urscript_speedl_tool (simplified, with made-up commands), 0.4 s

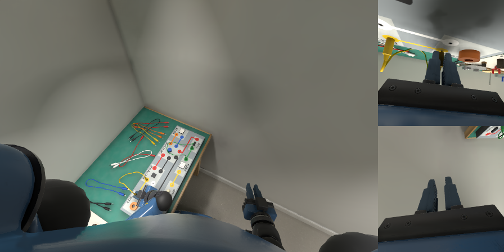R 253 645 144, 14 49 86, -99 0 16, 18. L -263 839 156, -71 67 22, -30 0 -96, 10. Base. Camera 900, 0 82 57, 100 0 0

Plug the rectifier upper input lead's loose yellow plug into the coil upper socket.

right: speedl(in_tool([0.000, 0.000, 0.000, 0.00, 0.00, 0.00]), a=5)
right: rq_move(205)
left: speedl(in_tool([0.014, 0.001, 0.015, 0.00, 0.02, -0.01]), a=5)
left: rq_move(254)
set_base([0.000, 0.000, 0.000])
